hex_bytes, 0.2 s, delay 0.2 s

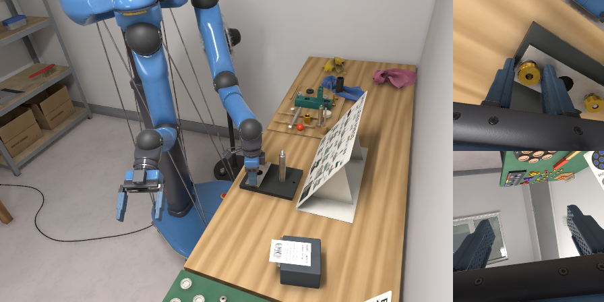R -297 679 620, -6 42 -90, 100 0 -7, 94. L 13 888 961, -1 100 2, 8 -2 100, 35. Base. Camera 1717, -6 61 79, 100 10 0

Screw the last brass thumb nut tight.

8008008008008008000007F37FE8098168052C79F6800800800
